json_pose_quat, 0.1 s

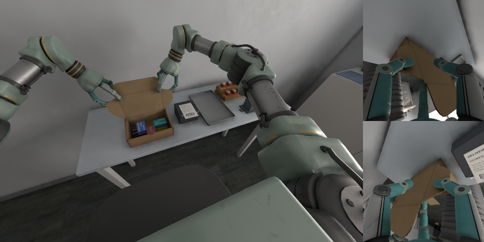R 636 -125 197, 0 45 -89, -95 -28 -15, 50, tips 0 -33 146, 29 16 147, -29 17 146. L 636 104 197, 0 -45 -89, 95 -28 15, 50, tips 0 33 147, 29 -16 147, -29 -17 147. Base. Head -20 48. Camera 102 -28 547, 62 -23 -75, -35 -94 0
{"right": {"position": [0.636, -0.125, 0.197], "rotation": [0.189, -0.790, 0.568, 0.135], "gripper": 0.050, "thumb": [0.000, -0.033, 0.146], "index": [0.029, 0.016, 0.147], "middle": [-0.029, 0.017, 0.146]}, "left": {"position": [0.636, 0.104, 0.197], "rotation": [0.190, 0.789, 0.568, -0.136], "gripper": 0.050, "thumb": [0.000, 0.033, 0.147], "index": [0.029, -0.016, 0.147], "middle": [-0.029, -0.017, 0.147]}, "base": [0.000, 0.000, 0.000], "head": [-0.356, 0.837]}

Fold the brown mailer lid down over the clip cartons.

{"right": {"position": [0.633, -0.127, 0.197], "rotation": [0.176, -0.730, 0.642, 0.156], "middle": [-0.029, 0.016, 0.146]}, "left": {"position": [0.633, 0.107, 0.197], "rotation": [0.175, 0.729, 0.643, -0.157], "index": [0.029, -0.017, 0.147]}}
